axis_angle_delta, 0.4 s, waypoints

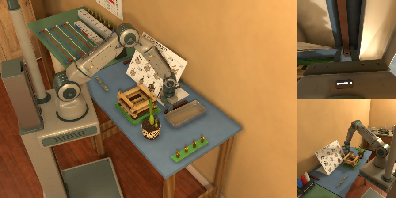R 586 -23 15, 0 0 -100, 29 -96 0, 24. Base. Camera 54 -1263 1298, 24 71 -66, 94 -33 -2

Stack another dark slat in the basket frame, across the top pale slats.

position: 0.0 0.0 1.0; gripper: 0.0
base: 0.0 0.0 0.0
